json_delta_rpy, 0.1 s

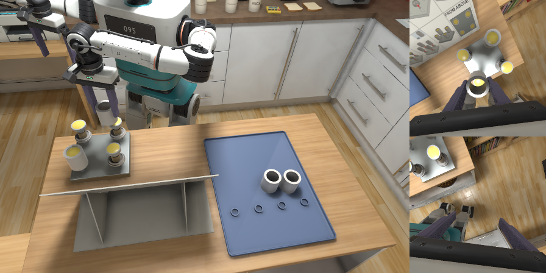R 259 -259 232, 0 0 -100, 0 -100 0, 128. L 424 51 207, -1 1 -100, 16 -99 -1, 58. Base. Camera 928 560 837, -63 -20 -75, -35 93 5

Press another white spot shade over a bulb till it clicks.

{"left": {"position": {"x": 6.8, "y": -22.5, "z": 3.6}, "grip": 0.38}}
